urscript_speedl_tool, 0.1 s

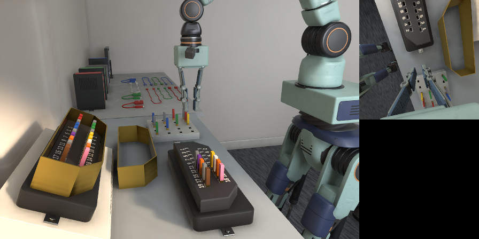R 33 236 872, 0 100 -1, -98 0 -20, 20. Base. Camera 394, 0 31 95, 100 1 0

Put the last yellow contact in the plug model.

speedl(in_tool([-0.240, -0.043, 0.009, 0.00, 0.00, 0.00]), a=5)
rq_move(218)
set_base([0.000, 0.000, 0.00])
